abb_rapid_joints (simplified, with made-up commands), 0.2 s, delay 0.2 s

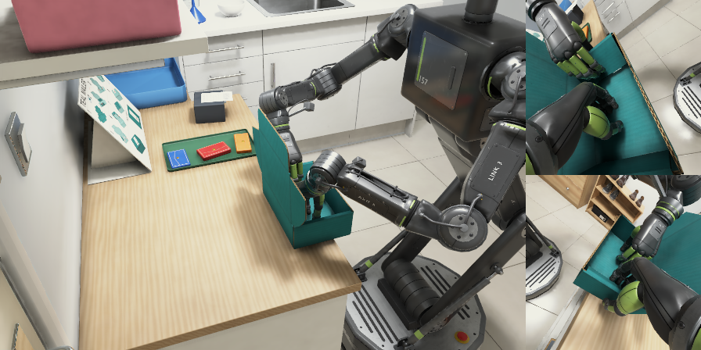R joints 36 34 -40 97 76 -81 -51, 430 -117 843, 0 -1 -100, -1 100 -1, 38, tips 15 22 125, 21 75 126, 4 75 125, -13 72 122, -28 74 109. L joints 39 22 -51 95 60 -77 -31, 431 27 819, -1 10 -99, -15 98 11, 24, tips 15 -28 124, 21 -67 125, 4 -67 125, -13 -66 121, -27 -69 109. Torso joints 436. Base. Camera 802 831 1589, -24 -78 -59, -95 31 -3
T_ROB_R: MoveAbsJ [35.8,33.7,-40.2,96.9,76.3,-80.8,-51.2], v10, fine, tool0;
T_ROB_R: g_MoveTo 37.5;
T_ROB_R: Set_thumb [15.1,22.3,124.7];
T_ROB_R: Set_index [20.9,74.9,125.8];
T_ROB_R: Set_middle [3.9,74.8,125.3];
T_ROB_R: Set_ring [-12.7,72.5,121.9];
T_ROB_R: Set_little [-27.8,74.4,109.2];
T_ROB_L: MoveAbsJ [39.2,22.3,-51.1,95.2,59.6,-76.6,-30.7], v10, fine, tool0;
T_ROB_L: g_MoveTo 24.2;
T_ROB_L: Set_thumb [15.1,-27.7,124.3];
T_ROB_L: Set_index [21.1,-67.3,125.1];
T_ROB_L: Set_middle [3.7,-66.5,125.4];
T_ROB_L: Set_ring [-12.6,-66.4,121.0];
T_ROB_L: Set_little [-26.9,-69.1,109.4];
Set_torso [436.2];
Set_base [0.0,0.0,0.0];

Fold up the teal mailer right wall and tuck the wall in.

T_ROB_R: MoveAbsJ [35.0,35.0,-39.6,97.4,77.0,-80.8,-52.0], v40, fine, tool0;
T_ROB_R: g_MoveTo 28.8;
T_ROB_R: Set_thumb [15.2,30.8,124.7];
T_ROB_R: Set_index [20.9,73.4,125.7];
T_ROB_R: Set_middle [3.8,74.9,124.9];
T_ROB_R: Set_ring [-12.8,71.9,121.1];
T_ROB_R: Set_little [-27.9,66.5,109.2];
T_ROB_L: MoveAbsJ [38.7,22.1,-52.2,94.0,58.3,-76.6,-31.0], v50, fine, tool0;
T_ROB_L: g_MoveTo 31.3;
T_ROB_L: Set_thumb [15.2,-27.7,124.3];
T_ROB_L: Set_index [21.2,-81.3,127.1];
T_ROB_L: Set_middle [3.7,-67.0,125.9];
T_ROB_L: Set_little [-27.0,-69.0,109.4];
